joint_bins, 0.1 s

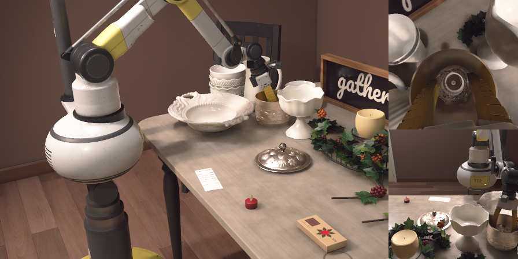R joints -5 58 144 -10 70 -153, 740 19 52, 35 -13 -93, -35 -94 0, 66. Torso joints 134. Camera -337 -1812 867, 34 86 -39, 92 -39 -7

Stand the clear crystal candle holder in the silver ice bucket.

128 128 128 128 127 128 186 128
